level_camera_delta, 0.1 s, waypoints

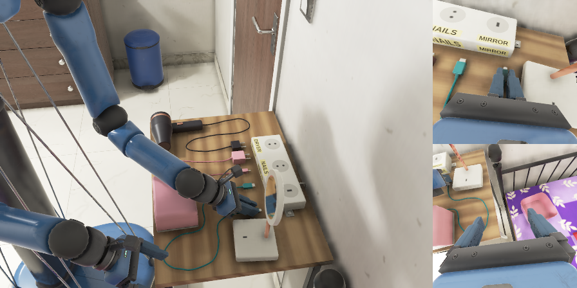R -128 810 419, 74 67 1, 5 -5 -100, 94. L 102 889 664, 76 64 12, 15 0 -99, 13. Base. Camera 907, 0 69 72, 100 0 0

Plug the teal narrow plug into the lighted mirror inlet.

R500499499500501500500 L500490500499501500487 B500500500
